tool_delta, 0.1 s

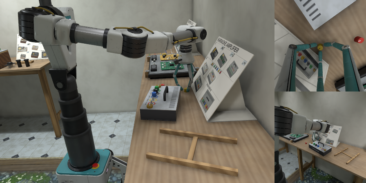R 223 454 1071, 0 100 0, -21 0 98, 30, tips 0 -21 199, 18 11 199, -19 11 199. Base. Camera 471, -3 38 92, 100 9 0

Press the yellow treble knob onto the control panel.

R500500502500500500501t500500500i500500500m501499500 B500500500
